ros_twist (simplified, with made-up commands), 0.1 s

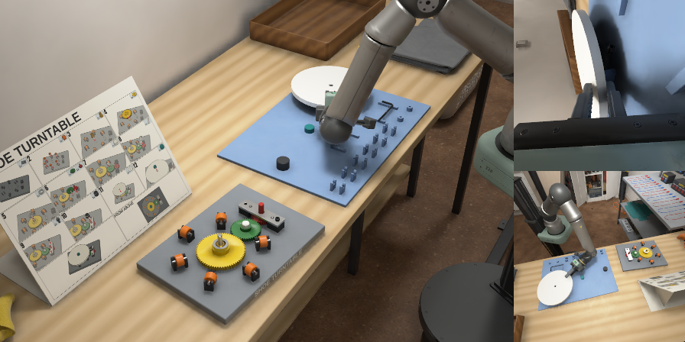R 331 -406 47, -53 -79 -31, 18 26 -95, 19. Base. Camera 1254 827 1003, -39 -69 -61, -87 50 -1

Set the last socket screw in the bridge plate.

twist: {linear: {x: 0.001, y: 0.002, z: 0.038}, angular: {x: -0.28, y: 0.16, z: 0.00}}
gripper: {position: 0.000}
cmd_vel: {linear: {x: 0.000, y: 0.000}, angular: {z: 0.00}}
